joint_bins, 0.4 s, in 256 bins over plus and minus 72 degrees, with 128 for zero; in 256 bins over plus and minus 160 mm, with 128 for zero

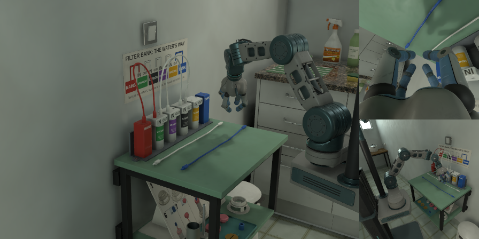R joints -94 95 32 81 28 45 -33, 567 37 135, 30 -33 -89, 95 20 25, 32, tips 0 -25 158, 26 0 158, 0 25 157, -25 0 157. Torso joints 527. Camera -655 1367 719, 72 -61 -34, -65 -76 1

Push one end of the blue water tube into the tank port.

119 136 135 126 140 119 173 51 128 128 128 128 128 128 128 128 128 128 128 128 130
